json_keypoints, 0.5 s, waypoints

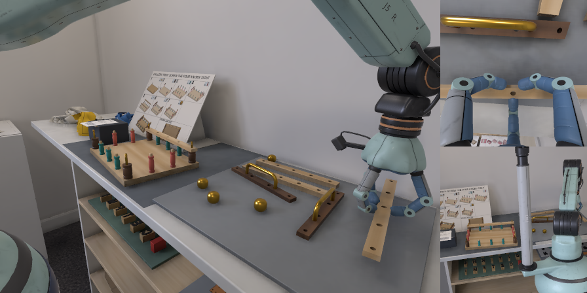R 547 -289 39, 0 0 -100, 92 -39 0, 26, tips 0 -22 132, 17 7 131, -20 11 132. Base. Camera 33 -362 284, 69 66 -30, 70 -71 3
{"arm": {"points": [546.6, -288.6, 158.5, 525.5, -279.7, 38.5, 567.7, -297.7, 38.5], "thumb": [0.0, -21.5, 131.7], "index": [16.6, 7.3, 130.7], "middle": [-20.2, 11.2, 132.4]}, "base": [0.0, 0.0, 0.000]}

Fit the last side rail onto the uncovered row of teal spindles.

{"arm": {"points": [539.8, -267.4, 188.5, 525.7, -261.5, 68.5, 553.7, -273.4, 68.5], "thumb": [0.0, -17.5, 128.7], "index": [9.6, 8.3, 127.8], "middle": [-10.2, 5.2, 126.4]}, "base": [-0.5, -0.4, 0.000]}
